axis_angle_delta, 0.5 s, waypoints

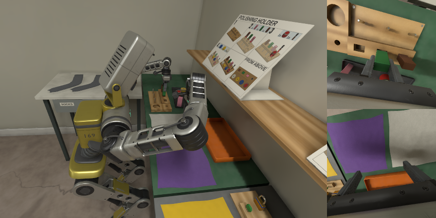R 394 -86 185, 0 0 -100, 0 100 0, 110. L 396 438 92, 0 0 -100, 7 100 0, 34. Base. Camera 95 -673 661, 22 80 -55, 97 -22 8

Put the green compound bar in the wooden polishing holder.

right position: 0.0 0.0 0.0
left position: 0.0 0.0 -2.0; rotation: -0.12 -0.58 -0.80 0.1; gripper: 2.4
base: 0.0 0.0 0.0
